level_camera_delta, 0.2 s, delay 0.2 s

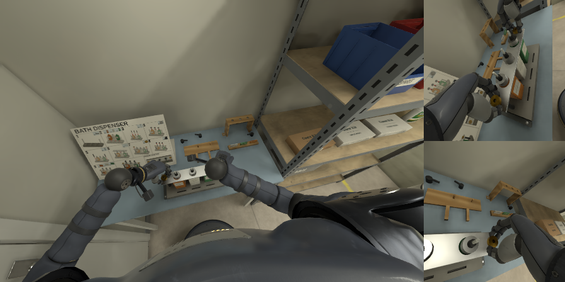R 36 624 293, 0 100 0, 36 0 93, 20, tips 14 30 124, 23 65 125, 6 65 125, -10 43 56, -22 42 51. L -219 625 233, 0 100 0, -57 0 -82, 20, tips 15 -29 124, 23 -64 125, 6 -65 125, -10 -43 56, -22 -42 51. Base. Camera 764, 0 82 58, 100 0 0

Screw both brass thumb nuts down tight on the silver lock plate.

R498499500500469500509t501495500i500504500m500504500r500499500l501499501 L500500502500467500508t500504500i500496500m500495500r500500500l501501500 B500500500
